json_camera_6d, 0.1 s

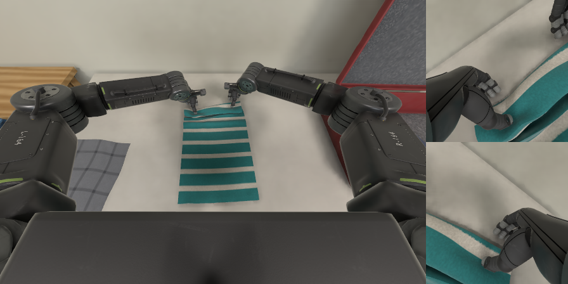R 83 -184 685, -17 61 78, -7 -79 60, 41, tips 13 13 104, 17 66 105, 4 67 105, -10 68 102, -23 68 92. L -78 -153 667, 18 58 79, 6 80 -60, 42, tips 13 -12 105, 17 -66 105, 3 -67 105, -11 -67 102, -23 -69 91. Base. Head 0 60. Camera 1284, 0 -50 -87
{"right": {"position": [0.083, -0.184, 0.685], "rotation": [-0.984, -0.049, -0.172, -0.065, -0.795, 0.604], "gripper": 0.041, "thumb": [0.013, 0.013, 0.104], "index": [0.017, 0.066, 0.105], "middle": [0.004, 0.067, 0.105], "ring": [-0.010, 0.068, 0.102], "little": [-0.023, 0.068, 0.092]}, "left": {"position": [-0.078, -0.153, 0.667], "rotation": [0.981, -0.160, -0.107, 0.064, 0.795, -0.603], "gripper": 0.042, "thumb": [0.013, -0.012, 0.105], "index": [0.017, -0.066, 0.105], "middle": [0.003, -0.067, 0.105], "ring": [-0.011, -0.067, 0.102], "little": [-0.023, -0.069, 0.091]}, "base": [0.000, 0.000, 0.000], "head": [0.002, 1.048]}

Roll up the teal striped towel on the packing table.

{"right": {"position": [0.084, -0.183, 0.687], "rotation": [-0.984, -0.049, -0.171, -0.065, -0.795, 0.603], "gripper": 0.041, "thumb": [0.013, 0.012, 0.104], "index": [0.018, 0.066, 0.105], "middle": [0.004, 0.067, 0.105], "ring": [-0.010, 0.068, 0.102], "little": [-0.023, 0.068, 0.092]}, "left": {"position": [-0.078, -0.151, 0.669], "rotation": [0.981, -0.160, -0.107, 0.064, 0.796, -0.602], "gripper": 0.042, "thumb": [0.013, -0.012, 0.105], "index": [0.017, -0.067, 0.105], "middle": [0.003, -0.067, 0.105], "ring": [-0.010, -0.067, 0.102], "little": [-0.023, -0.069, 0.091]}, "base": [0.000, 0.000, 0.000], "head": [0.000, 1.048]}
